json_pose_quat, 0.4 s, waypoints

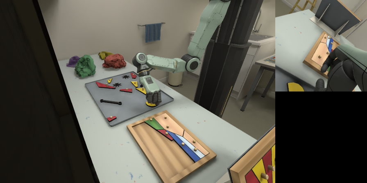R 514 8 64, 1 4 -100, 8 100 4, 9, tips 22 36 128, 24 77 131, 8 52 89, -13 48 80. Base. Camera 940 547 566, -44 -73 -53, -85 52 -2
{"arm": {"position": [0.514, 0.008, 0.064], "rotation": [0.006, 0.042, 0.999, 0.022], "gripper": 0.009, "thumb": [0.022, 0.036, 0.128], "index": [0.024, 0.077, 0.131], "middle": [0.008, 0.052, 0.089], "ring": [-0.013, 0.048, 0.080]}, "base": [0.000, 0.000, 0.000]}

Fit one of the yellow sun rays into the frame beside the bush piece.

{"arm": {"position": [0.469, -0.128, 0.059], "rotation": [0.005, 0.239, 0.971, 0.019]}}
